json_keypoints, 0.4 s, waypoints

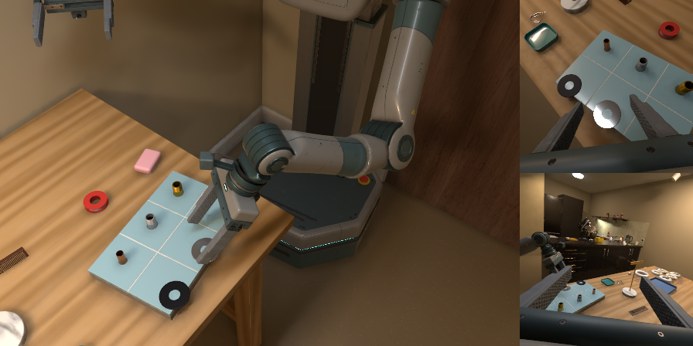R 593 -328 1120, 74 67 -7, 67 -74 3, 128. L 751 71 876, 39 -37 -84, -69 -72 0, 87. Camera 1127 426 1669, -56 -32 -76, -50 87 0
{"right": {"points": [504.1, -407.8, 1128.7, 543.2, -272.8, 1118.3, 642.6, -382.3, 1122.1]}, "left": {"points": [704.3, 116.1, 977.0, 713.9, 32.6, 875.9, 788.2, 109.8, 876.0]}}

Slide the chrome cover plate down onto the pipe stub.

{"right": {"points": [504.0, -406.8, 1129.2, 543.1, -271.8, 1118.7, 642.5, -381.3, 1122.7]}, "left": {"points": [705.8, 114.0, 966.9, 714.6, 31.5, 865.0, 788.5, 109.1, 864.9]}}
